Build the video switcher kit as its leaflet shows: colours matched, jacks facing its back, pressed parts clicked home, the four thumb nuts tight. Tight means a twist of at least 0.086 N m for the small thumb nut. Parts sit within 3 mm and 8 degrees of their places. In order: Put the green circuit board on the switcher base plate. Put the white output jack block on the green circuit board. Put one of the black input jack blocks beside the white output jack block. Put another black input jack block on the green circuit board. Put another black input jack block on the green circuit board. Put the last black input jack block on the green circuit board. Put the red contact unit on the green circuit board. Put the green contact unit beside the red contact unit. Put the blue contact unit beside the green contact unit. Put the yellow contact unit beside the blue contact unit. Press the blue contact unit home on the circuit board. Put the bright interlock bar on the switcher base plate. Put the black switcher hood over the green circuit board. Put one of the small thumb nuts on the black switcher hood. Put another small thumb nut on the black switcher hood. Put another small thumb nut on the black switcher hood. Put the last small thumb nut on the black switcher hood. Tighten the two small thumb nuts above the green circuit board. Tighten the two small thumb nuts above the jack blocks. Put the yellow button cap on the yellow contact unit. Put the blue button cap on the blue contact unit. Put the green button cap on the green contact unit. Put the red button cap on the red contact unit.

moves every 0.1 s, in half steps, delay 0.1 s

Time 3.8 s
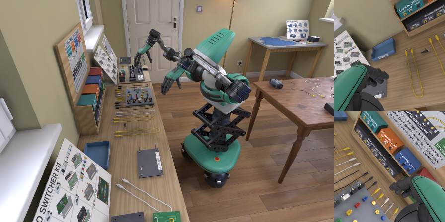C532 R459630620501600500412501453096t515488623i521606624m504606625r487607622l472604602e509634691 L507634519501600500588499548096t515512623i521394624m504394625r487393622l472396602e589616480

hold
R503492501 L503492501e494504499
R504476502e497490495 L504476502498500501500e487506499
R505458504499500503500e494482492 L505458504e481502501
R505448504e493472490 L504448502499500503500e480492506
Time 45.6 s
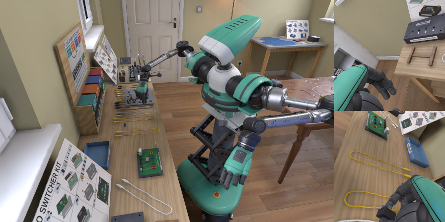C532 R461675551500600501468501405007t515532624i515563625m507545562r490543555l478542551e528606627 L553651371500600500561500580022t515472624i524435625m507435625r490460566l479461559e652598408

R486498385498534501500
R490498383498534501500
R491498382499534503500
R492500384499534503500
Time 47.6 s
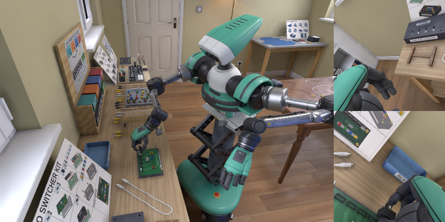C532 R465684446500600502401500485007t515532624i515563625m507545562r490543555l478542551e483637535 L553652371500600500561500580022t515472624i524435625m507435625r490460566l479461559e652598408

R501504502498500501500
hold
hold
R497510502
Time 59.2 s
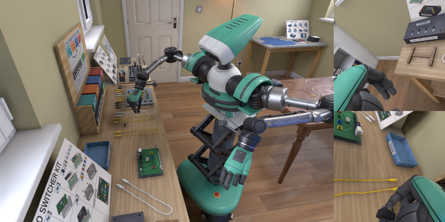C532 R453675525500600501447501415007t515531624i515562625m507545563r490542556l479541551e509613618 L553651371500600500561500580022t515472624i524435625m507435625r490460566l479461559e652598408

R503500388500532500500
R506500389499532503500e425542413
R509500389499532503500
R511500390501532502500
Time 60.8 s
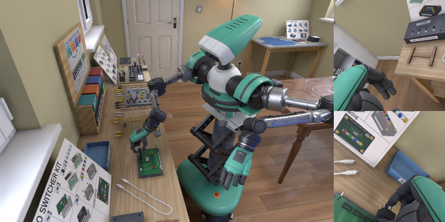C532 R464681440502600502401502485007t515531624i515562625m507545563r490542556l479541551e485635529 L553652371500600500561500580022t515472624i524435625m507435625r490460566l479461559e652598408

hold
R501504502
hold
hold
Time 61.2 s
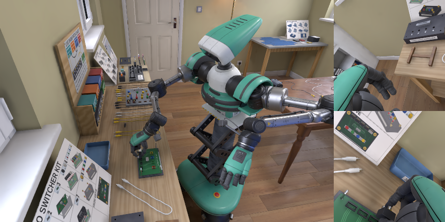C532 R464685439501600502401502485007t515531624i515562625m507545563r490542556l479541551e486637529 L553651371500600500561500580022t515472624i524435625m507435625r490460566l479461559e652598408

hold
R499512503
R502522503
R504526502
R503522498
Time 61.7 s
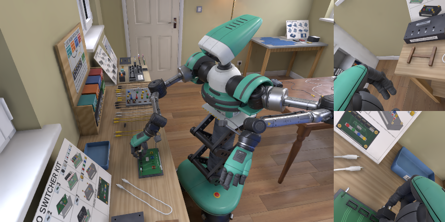C532 R465688440501600502401502485007t515531624i515562625m507545563r490542556l479541551e486639529 L553651371500600500561500580022t515472624i524435625m507435625r490460566l479461559e652598408

R502518499
R498510501
R498506504
R498506504
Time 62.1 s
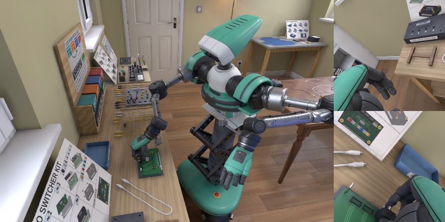C532 R465691440502600502401502485007t515531624i515562625m507545563r490542556l479541551e487640529 L553652371500600500561500580022t515472624i524435625m507435625r490460566l479461559e652598408

R498508501
R500510500
hold
hold
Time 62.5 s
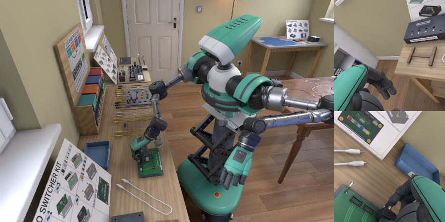C532 R464692440501600502401502485007t515531624i515562625m507545563r490542556l479541551e487640529 L553651371500600500561500580022t515472624i524435625m507435625r490460566l479461559e652598408

R500510500t503523492i504478492
R500516500t504531487i506470486
R501520502i506470486
R501522502t504532487e502502499
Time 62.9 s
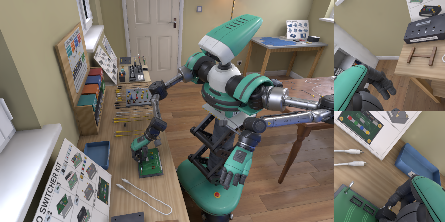C532 R464693440501600501401501485006t515532624i516561625m507545563r490542556l479541551e487641529 L553651372500600500561500580022t515472624i524435625m507435625r490460566l479461559e652598408

R501524502t504531487e502500499
Re502504499
R499518503
R498510501
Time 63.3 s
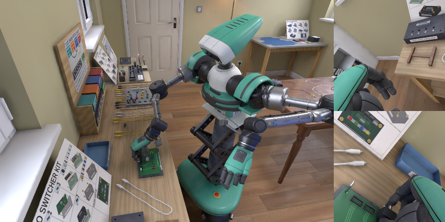C532 R465693440501600501401501485005t515532624i515561625m507545563r490542556l479541551e487640529 L553651372500600500561500580022t515472624i524435625m507435625r490460566l479461559e652598408

R498504501
R501498502
R501496502
R500494500
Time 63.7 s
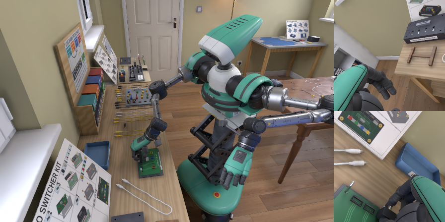C532 R465693440501600502401502485006t515532624i515561625m507545563r490542556l479541551e487640529 L553652371500600500561500580022t515472624i524435625m507435625r490460566l479461559e652598408

hold
hold
hold
hold
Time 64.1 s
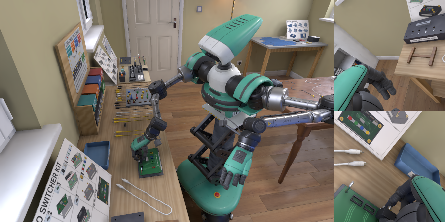C532 R465692440501600502401502485006t515532624i515561625m507545563r490542556l479541551e487640529 L553651371500600500561500580022t515472624i524435625m507435625r490460566l479461559e652598408

R500500500t502524491i504477491
R500502500t500509498i501492498
Rt500499500i500501500
R500496500t500499500i500501500
R501474502t500499500i500501500
R501448504t500498500i500502500
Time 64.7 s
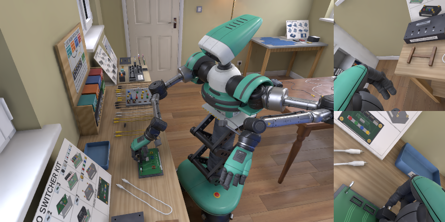C532 R465692440501600502401502485010t515529625i515563626m507545563r490542556l479541551e487639529 L553651371500600500561500580022t515472624i524435625m507435625r490460566l479461559e652598408

R496432519500496500500t501495499i500505499m500500502r500499501l500499501
R491430540500490500500t500495499i500505499m500499505r500497503l501498503e473470545
R487452572500480500500t500497500i500504500m500499504r500498506l500498505e466480584
R485478598500470500500m500499507e470492618
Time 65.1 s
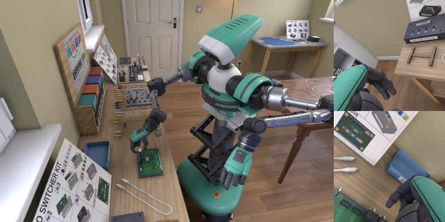C532 R464680444501600501402501481015t515525624i515567625m507544565r490541557l479540552e483635534 L553652371500600500561500580022t515472624i524435625m507435625r490460566l479461559e652598408

R482498612502466499500m500500506r500500503e480498636
R481500613500466500500m500500506r500500502l500500502e493492638
R482502612502468499500m500500502r500500502e506488639
R482500612502468499500m499500502r500500502l501500502e518480636
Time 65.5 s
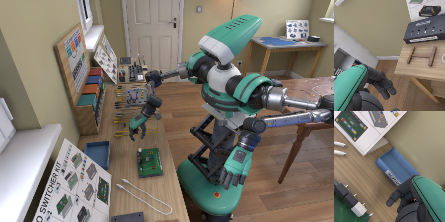C532 R460677468500600501410501457017t515524624i515569625m507543573r490540563l478539557e479633568 L553651371500600500561500580022t515472624i524435625m507435625r490460566l479461559e652598408

R482502612499466498500r500500502e532474634
R482502612499466498500r500500502l501500502
R482500612500468500500
R482502612502468499500l500500501
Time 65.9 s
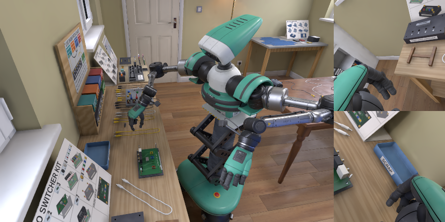C532 R456677492500600501423501437017t515524624i515569625m506543574r490540565l479539559e488627595 L553651371500600500561500580022t515472624i524435625m507435625r490460566l479461559e652598408

R482502612502468499500
R481500610499468498500
R480500611499468498500
R480500611500466500500
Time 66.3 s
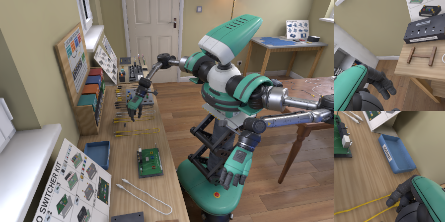C532 R452677515500600501440501420017t515524624i515569625m506543574r490540566l479539559e502618613 L553651371500600500561500580022t515472624i524435625m507435625r490460566l479461559e652598408

R480500611500466500500
R480502611500468500500
R480502611502468499500
R481502610502466499500
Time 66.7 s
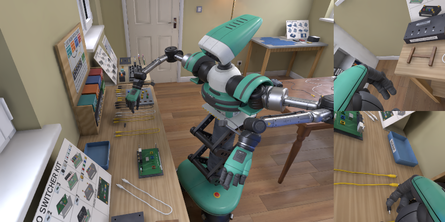C532 R449677536499600501458500409017t515524624i515569625m506543574r490540566l479539559e511612620 L553651371500600500561500580022t515472624i524435625m507435625r490460566l479461559e652598408

R482502612499466498500e524496513
R482500612499466498500
R481500610500466500500
R481502610502466499500
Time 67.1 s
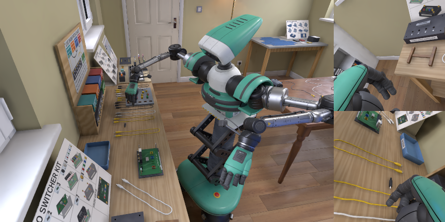C532 R445677562500600500484500401017t515524624i515569625m506543574r490540566l479539559e518609623 L553651371500600500561500580022t515472624i524435625m507435625r490460566l479461559e652598408

R481502610502466499500
R483504606502468499500
R485520591502472499500
R487536570502476499500
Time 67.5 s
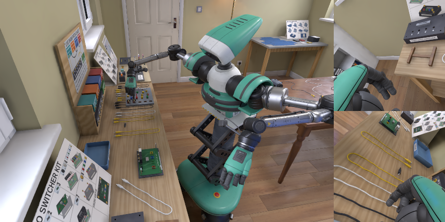C532 R441678585500600499506499400017t515524624i515569625m506543574r490540566l479539559e514611621 L553651371500600500561500580022t515472624i524435625m507435625r490460566l479461559e652598408

R492546542
R499546516
R499530503
hold
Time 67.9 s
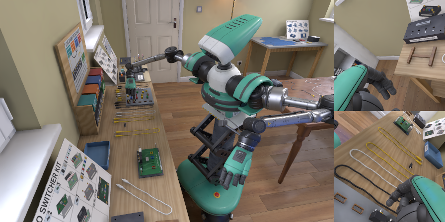C532 R440687593500600499514499401017t515524624i515569625m506543574r490540566l479539559e510614619 L553651371500600500561500580022t515472624i524435625m507435625r490460566l479461559e652598408

hold
hold
R502512499500498500500
R502524496
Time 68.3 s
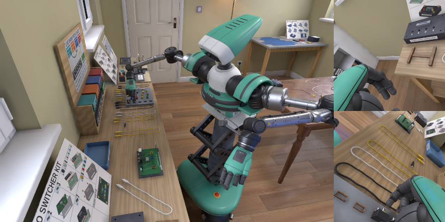C532 R440688592500600500515500401017t515524624i515569625m506543574r490540566l479539559e510614619 L553651371500600500561500580022t515472624i524435625m507435625r490460566l479461559e652598408

R501528497
R500522500
R500512500
hold
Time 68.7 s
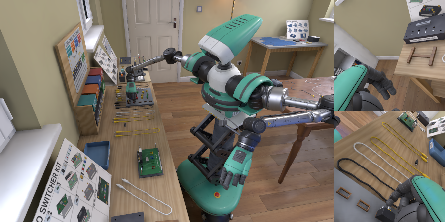C532 R440693592500600500515500401017t515524624i515569625m506543574r490540566l479539559e509615618 L553651371500600500561500580022t515472624i524435625m507435625r490460566l479461559e652598408

R500500500
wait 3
Rt500505500i500495500
hold
Rt500505500i500495500
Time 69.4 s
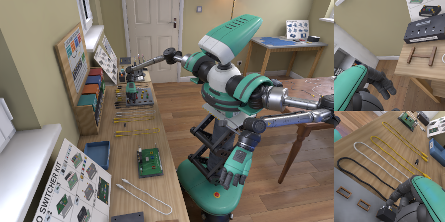C532 R440693592500600500515500401012t515528624i516566626m506543574r490540566l479539559e509615618 L553651371500600500561500580022t515472624i524435625m507435625r490460566l479461559e652598408

Rt500505500i500495500
Ri500495500
Rt500500499i500498500
Rt500505498i500494498m500500499l500500499
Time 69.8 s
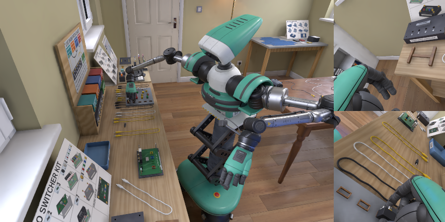C532 R440693592500600500515500401008t515530625i515564626m506543574r490540566l479539559e509615618 L553651371500600500561500580022t515472624i524435625m507435625r490460566l479461559e652598408

Rt501511497i502489496m500500497r500500497l500500497
Rt501514496i502486495l501500497
Rm500500497r500500497
R500492500t501514496m500500497r500500497l501501498
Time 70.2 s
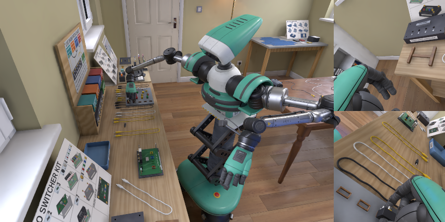C532 R440693592500600500515500401007t515531624i516562625m506543572r490540563l479539557e509615618 L553651371500600500561500580022t515472624i524435625m507435625r490460566l479461559e652598408

R500480500i502487496m500500497l500500498
R500468500m500500497r500500497l500500498
R502462499m500500497r500500497l500500498
R500470500
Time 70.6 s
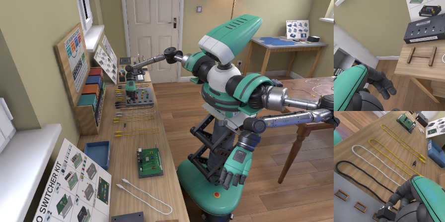C532 R440687592500600500515500401007t515531624i516562625m506544568r490540560l479539554e510614619 L553651371500600500561500580022t515472624i524435625m507435625r490460566l479461559e652598408

R500484500m500500497r500501498l500501498
hold
Rm500500497r500501498l500501498
hold
hold
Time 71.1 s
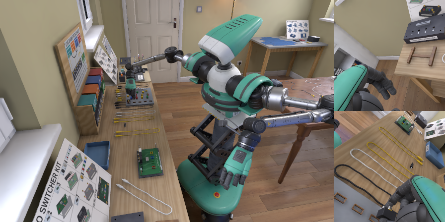C532 R440685592500600500515500401007t515531624i516562625m506544564r491541557l478541551e511613619 L553651371500600500561500580022t515472624i524435625m507435625r490460566l479461559e652598408

R502474499m500501499r499502499l500501499
R503450491
R507446461501510502500
R513458428500522500500
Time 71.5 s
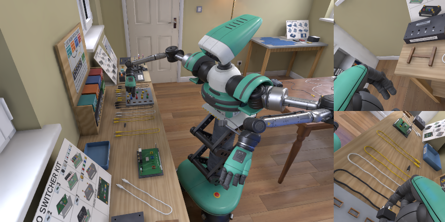C532 R440678589500600500513500401007t515531624i516562625m506545563r490543556l478542550e513611621 L553651371500600500561500580022t515472624i524435625m507435625r490460566l479461559e652598408

R516476404500530500500
R518492393500532500500
R520500389500532500500
R520500389497532499500e504502502
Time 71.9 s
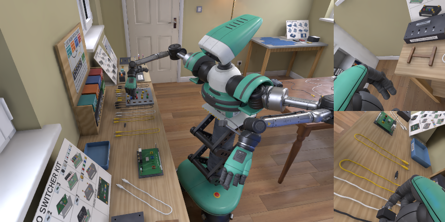C532 R444675567500600501491501400007t515531624i516562625m506545563r490543556l478542550e517609623 L553651371500600500561500580022t515472624i524435625m507435625r490460566l479461559e652598408

R519500387497532499500e493508497
R519500387498532501500
R519500387498532501500
R520500389498532501500
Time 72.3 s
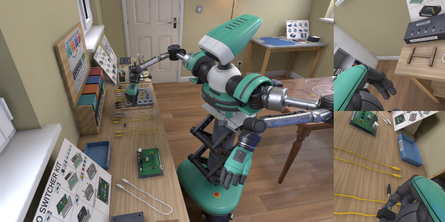C532 R448675544501600501468501405007t515531624i516562625m506545563r490543556l478542550e514611621 L553651371500600500561500580022t515472624i524435625m507435625r490460566l479461559e652598408

R520498389498532501500
R520500389498534501500
R519500387499534498500
R519500387500532500500
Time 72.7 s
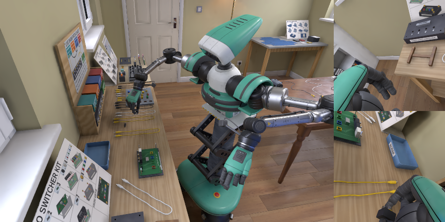C532 R452676520501600501446501416007t515531624i516562625m506545563r490543556l478542550e503617614 L553651371500600500561500580022t515472624i524435625m507435625r490460566l479461559e652598408

R518500388500532500500
R519500390498534501500e433538420
R519498390498534501500
R520498389500534500500
